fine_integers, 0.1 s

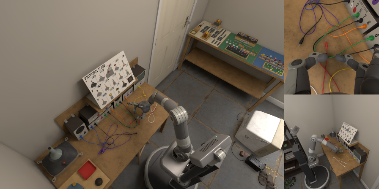R 575 -21 84, 31 57 -76, 92 -37 10, 21, tips 0 -23 158, 30 125 157, 0 21 160, -30 125 157. Camera 117 593 1460, 33 -49 -81, -77 -63 7
57455,-2062,8443,-22013,-15530,-8881,2058,0,-2305,15811,3034,12498,15659,0,2084,15982,-3034,12482,15676

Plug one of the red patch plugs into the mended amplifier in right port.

56912,79,7363,-21275,-16142,-8786,2021,0,-2251,15820,3034,12551,15607,0,2074,15990,-3034,12543,15727
